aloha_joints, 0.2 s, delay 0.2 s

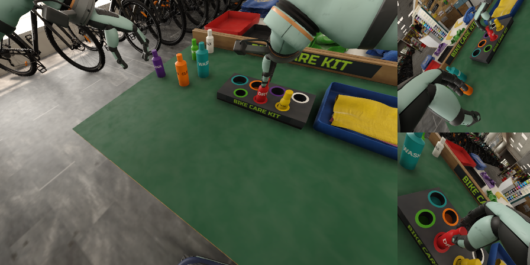R joints 129 48 -91 89 -133 89 -122, 666 -55 96, 2 2 -100, 98 -18 2, 11, tips 13 28 104, 17 51 105, 3 52 105. L joints 98 85 -46 94 131 -90 23, 606 276 176, 0 0 -100, -76 65 0, 43, tips 12 -12 105, 18 -67 105, 3 -67 105. Torso joints 81. Base. Camera 273 22 357, 58 20 -79, 21 -97 -8
[1.705, 1.481, -0.810, 1.639, 2.280, -1.577, 0.408, 0.53, 0.012, -0.012, 0.105, 0.018, -0.067, 0.105, 0.003, -0.067, 0.105, 2.243, 0.836, -1.595, 1.558, -2.315, 1.556, -2.133, 0.14, 0.013, 0.028, 0.104, 0.017, 0.051, 0.105, 0.003, 0.052, 0.105, 0.081, 0.000, 0.000, 0.000]

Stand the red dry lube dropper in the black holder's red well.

[1.709, 1.482, -0.809, 1.639, 2.283, -1.580, 0.410, 0.53, 0.012, -0.012, 0.105, 0.018, -0.067, 0.105, 0.003, -0.067, 0.105, 2.215, 0.835, -1.579, 1.568, -2.348, 1.560, -2.122, 0.00, 0.015, 0.043, 0.099, 0.017, 0.041, 0.102, 0.004, 0.048, 0.103, 0.080, 0.000, 0.000, 0.001]
